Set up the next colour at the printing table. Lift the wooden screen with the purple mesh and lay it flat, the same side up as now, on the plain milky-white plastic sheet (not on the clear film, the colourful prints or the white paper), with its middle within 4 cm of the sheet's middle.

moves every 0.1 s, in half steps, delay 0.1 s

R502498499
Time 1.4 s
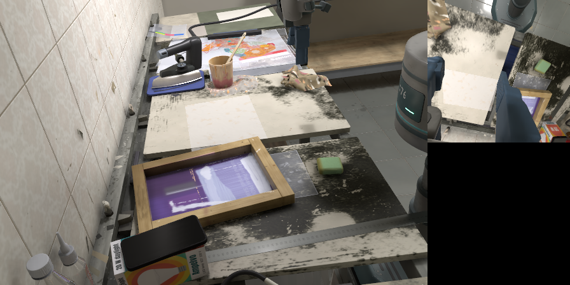C533 R547618516501600500506500400090e610483514

R494500487
R483506466501500502495
R468512442502498504500
R457516423500496504497
R450516413500496504500
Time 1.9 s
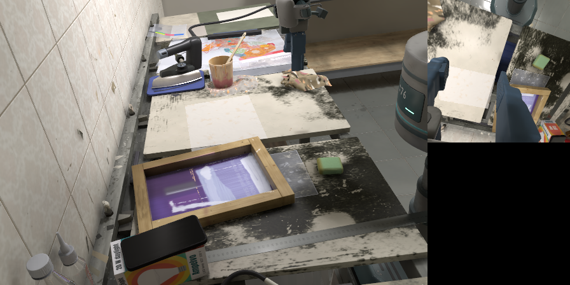C533 R540621505499600500508501400082e605485509

R449516411499496507500
R448518409499496507500
R448518409499494507495
R448518409499494507500
R449518411500494509496
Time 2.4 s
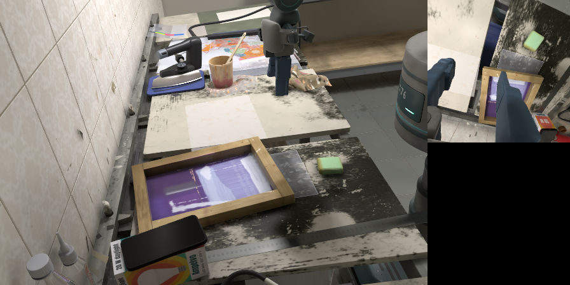C533 R527626484495600501512502401077e596491499

R447518412498494510500
R447516412498494510500
R447516412500494509500
R447518412500494509495
R447518412498496510500
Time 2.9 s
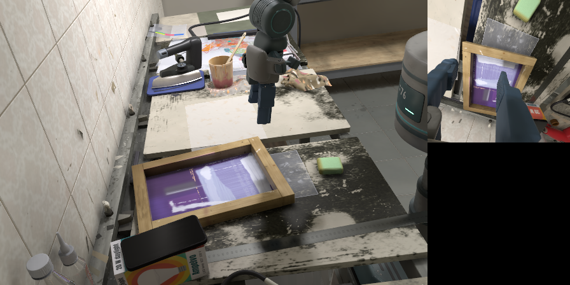C533 R513631460488599501517503402070e588501487

R448516414498496510497
R448516414500494509500
R448518414499494507497
R446524414499496507500
R445528417499496507497
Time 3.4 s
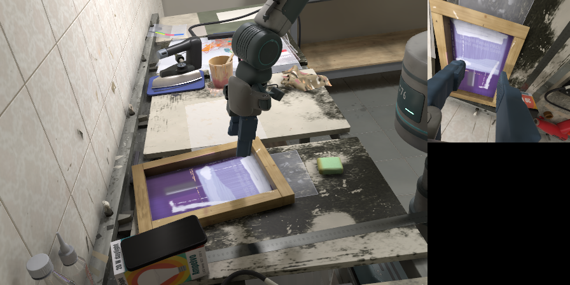C533 R497638433481598501521505402062e579519471

R450538426
R454546437
R465548456499500503500
R479542477
R489528494
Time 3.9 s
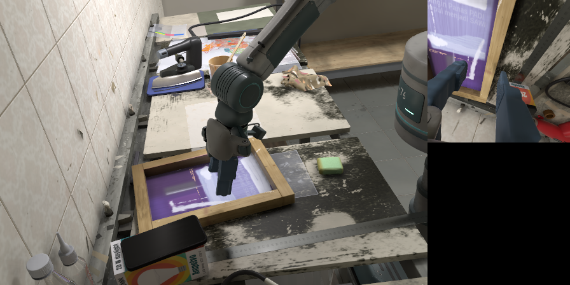C533 R487650418480598501522506403059e572541462

R495514502
R499504503
R501500502
hold
hold
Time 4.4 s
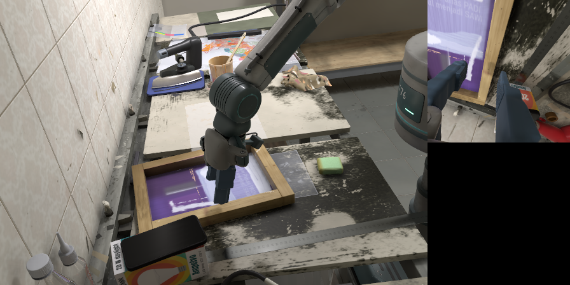C533 R486652418479598501522505403059e571543462

hold
hold
R503496503
R504494505
R504492505
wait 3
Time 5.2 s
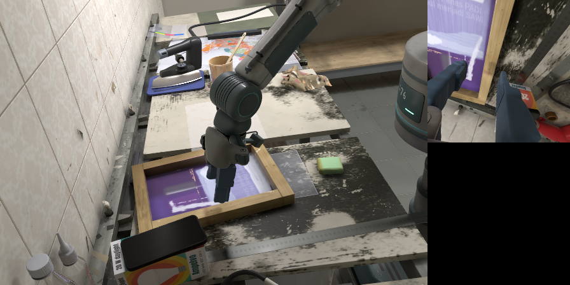C533 R486652418479598500522505403059e571542462

R499516503
R495536502
R491554504498500501500
R489556505498500501496
R491552509
R491542510499500503495
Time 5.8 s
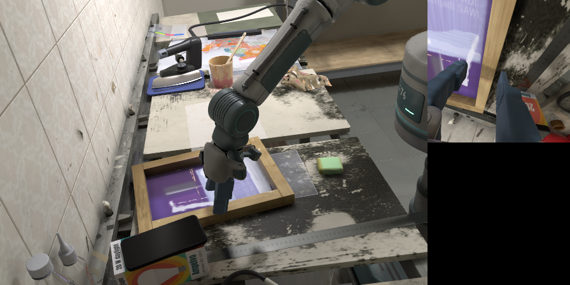C533 R484662419479598500522505403059e569551462

R493532510
R495522509500500500500
R498510505
hold
hold
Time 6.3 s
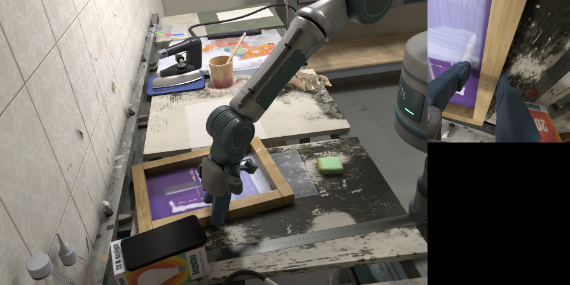C533 R482671420479598500522505403054e567559462

R503494503500500500460
R502496504500500500460
R502496504498500501460
R503496503498500501460
R503496501500500500490
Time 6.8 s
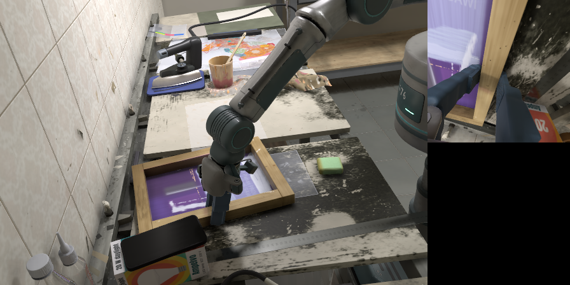C533 R482671421479598500522505403032e567558462

R503496501501500502490
R503496501501500502490
R503490501
R501482502
R502472504
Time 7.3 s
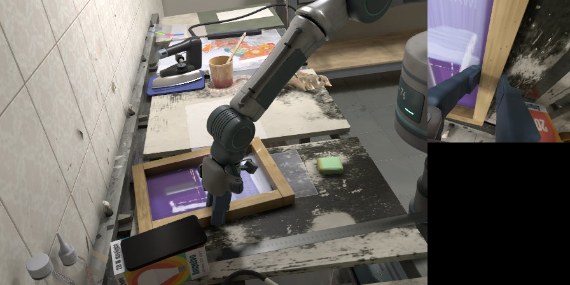C533 R482670420479598499523504403032e567557462

R502466505
R503472503504500500500
hold
R501494502505500502500
hold
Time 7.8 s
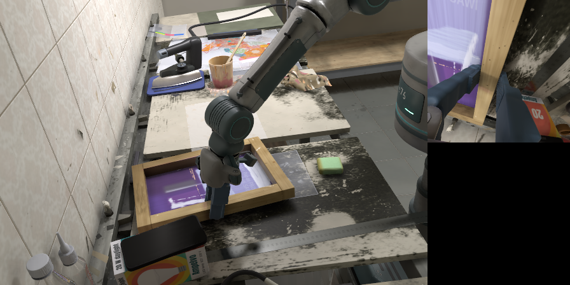C533 R482666420479598499522503403033e567554463

hold
R502478505498498501500
R503460507491498500500
R501442513483500497500
R500434515477500493500
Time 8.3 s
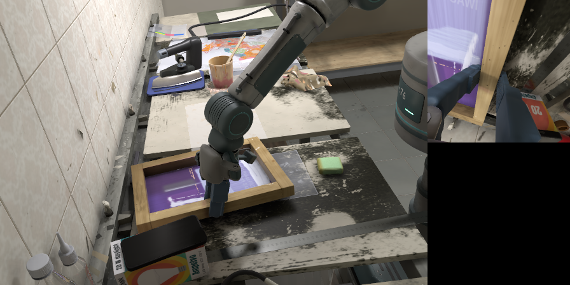C533 R481663421479598495523500403033e567550464

R498428521474500492500
R497426523473500493500
R497424528471500493500
R495422533471500493500
R496424539473500493500
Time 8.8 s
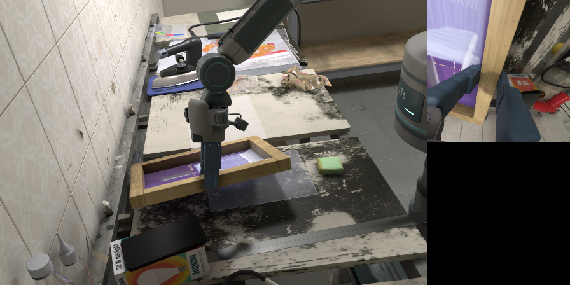C533 R480644426487593466522469407033e566534480

R495426542473500493500
R492430545473500493500
R492434550473502493500
R491438554472500495500
R490440557472500495500
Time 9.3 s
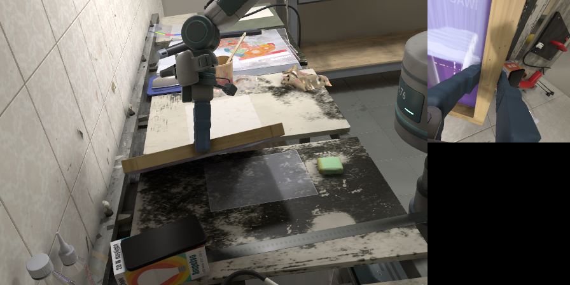C533 R478627436493582443519445418033e565529492

R489442560473500493500
R488446562473500493500
R488446562473500493500
R489442560473500494500
R491440552479500496500
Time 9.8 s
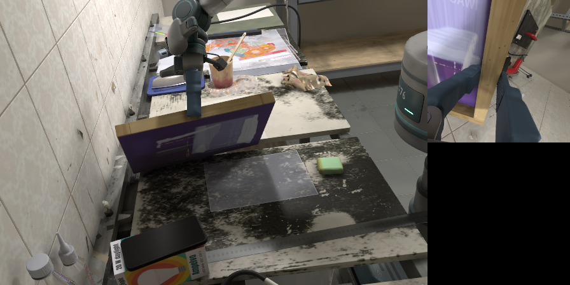C533 R474613451498563422514423438033e562531507

R494444544483500497500
R497454532488500497500
R496464521493500499500
R500478511498500501500
hold
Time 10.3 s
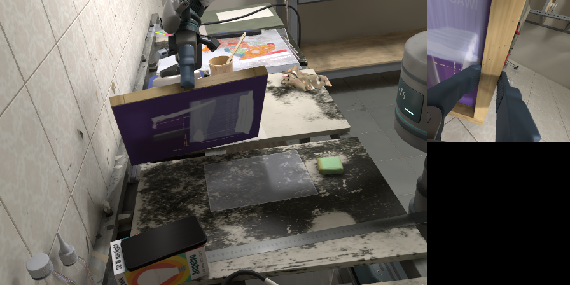C533 R472601462500549413511413451033e561534516

R504494500
R502494499500500500500
hold
hold
hold
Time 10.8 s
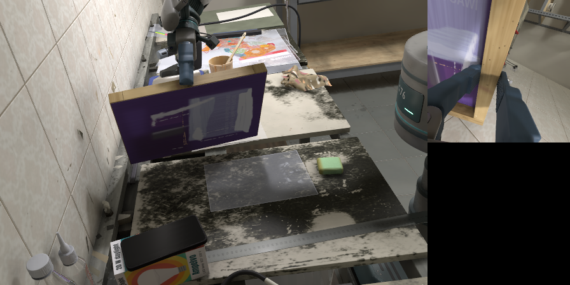C533 R472600462500548412511413452033e561534516

hold
R504496498
R505496498
R505496498500502500500
hold
hold
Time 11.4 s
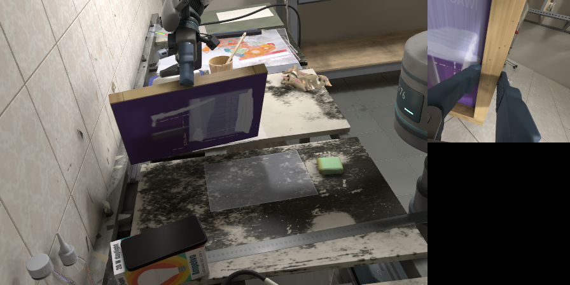C533 R472600461500548412511413452033e561533516

hold
R506494519
R508492538
R513488562
R516486574
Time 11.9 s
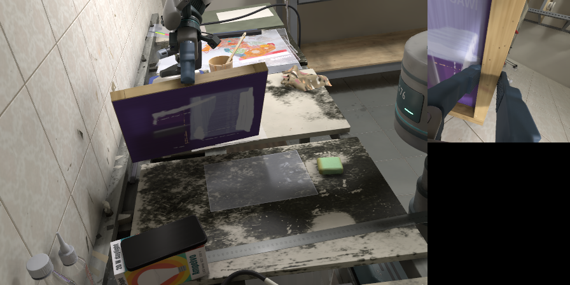C533 R472600465499548412510413452033e562533518

R517488591502502499500
R517488602503504501500
R516490609503504501500
R518490608502504499500
R518496608502506499500
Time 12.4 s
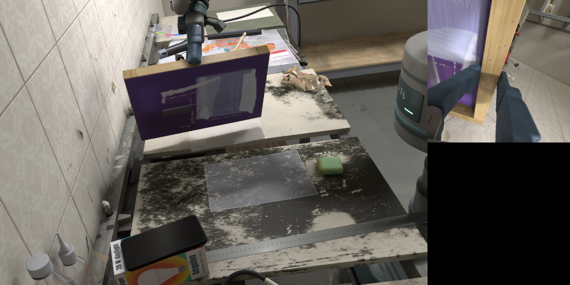C533 R476598493497548412509413452033e565530533

R516498609501506502500
R516500609501504502500
R517504606502504499500
R518506604502504499500
R518508599503504501500
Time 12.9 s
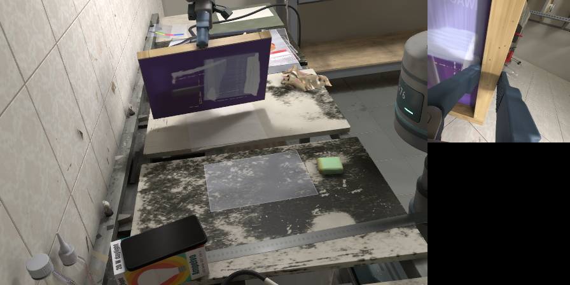C533 R479599519493548412507413452033e568533545

R518514584505502502500
R518520564508502503500
R515528539512502501500
R514532518514500502500
R513536490518500501500
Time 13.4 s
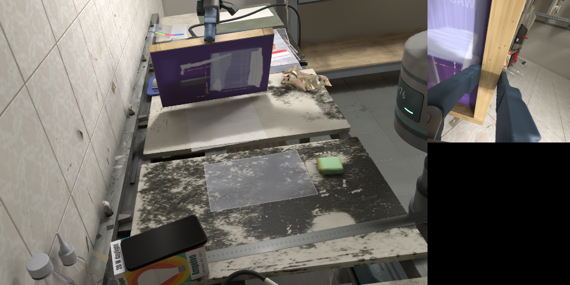C533 R483604540490552415507415448033e570538555

R511540471521500502500
R512544453528500503500
R513546441533500505500
R515548434537498505500
R513550437537498505500
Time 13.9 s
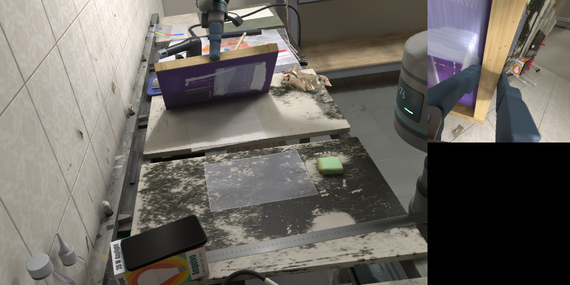C533 R486617532488567427509428432033e571528547

R511554440536500506500
R510556445536500506500
R509560448537500505500
R509562452537500505500
R509566457537498505500
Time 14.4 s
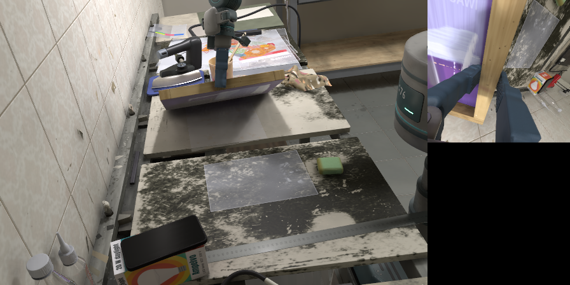C533 R488633517485587453511454412033e572518531

R509570461535498504500
R507572466535500504500
R507574471536500506500
R505574478536500506500
R505570482533500505500
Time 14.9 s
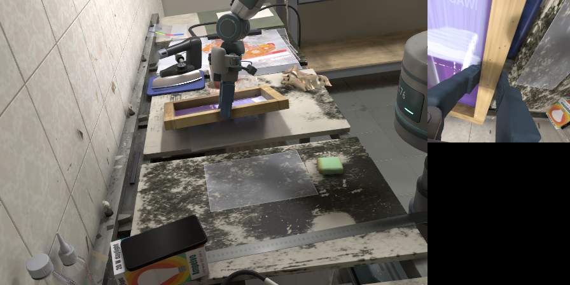C533 R489654507481597482513485402033e568521516

R503558488528500505500
R503546492523500503500
R503530497516500502500
R502516499510500502500
R503508501507500501500
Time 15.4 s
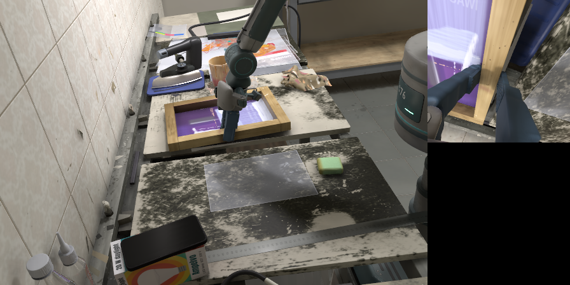C533 R490669504478597504513508401033e563530506

R501506502503500501521
R503504501503500501500
hold
R503498501
hold
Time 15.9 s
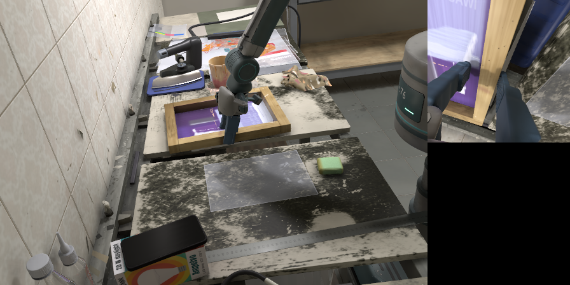C533 R490671504477597507513510401054e562532504

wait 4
R501498502
hold
R501498502
hold
hold
R502492495
R502484490
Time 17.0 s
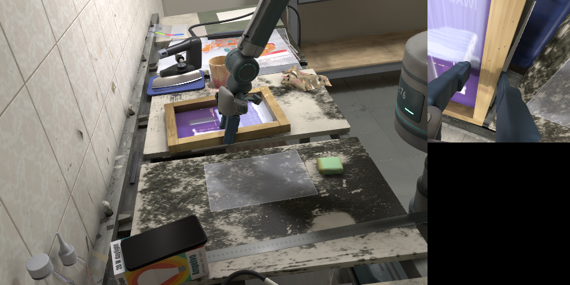C533 R490671504477597507513511401054e562532504

R507468490
R508452494500500500511
R511432495
R513420494500500500528
R513414494
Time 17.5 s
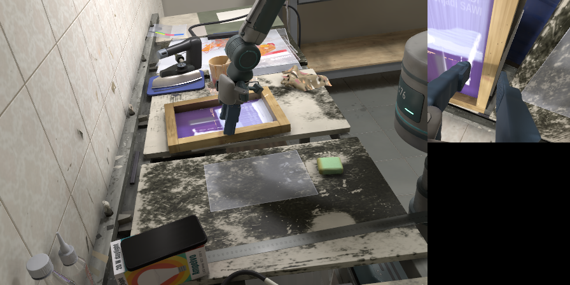C533 R491657502477597507513511401068e568521504

R511420495499500498522
R509438496
R508456499
R504476500
R502490499
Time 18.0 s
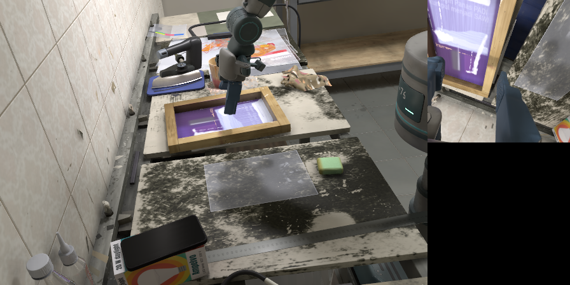C533 R493643501477597507513510401090e574512504

hold
hold
R503496501
hold
hold
hold
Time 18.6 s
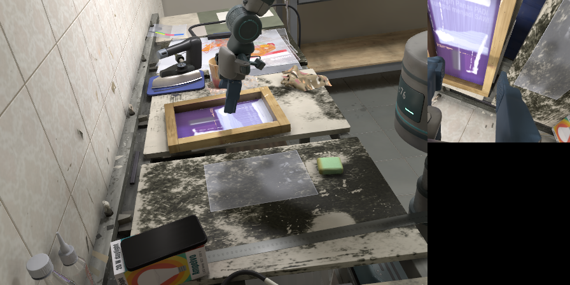C533 R493643501477597507513510401090e575511504

hold
hold
hold
hold
hold
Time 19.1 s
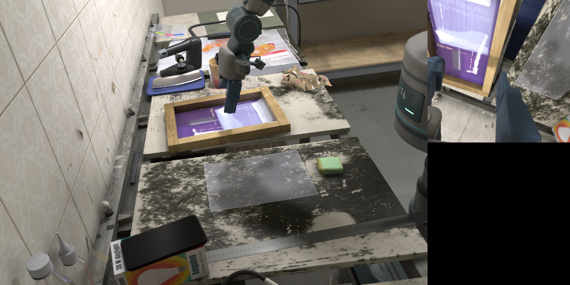C533 R493643501478597507513510401090e575511504

hold
hold
hold
hold
hold
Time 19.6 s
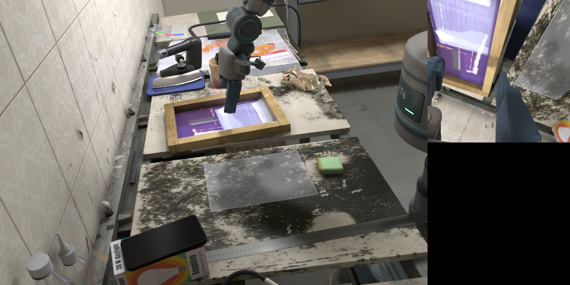C533 R493643501478597507513510401090e575511504

done
